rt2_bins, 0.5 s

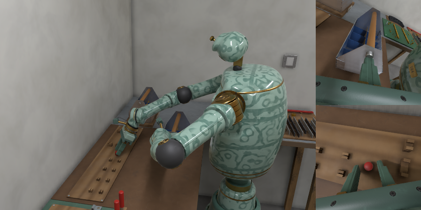R 587 145 24, 42 28 -86, 56 -83 1, 40. L 325 90 115, 6 -89 -44, -97 -17 20, 0. Base. Camera -59 1295 786, 33 -87 -37, -93 -36 1

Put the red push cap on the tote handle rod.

0 130 129 124 128 129 127 255 128 128 128 128 128 128 255 128 128 128
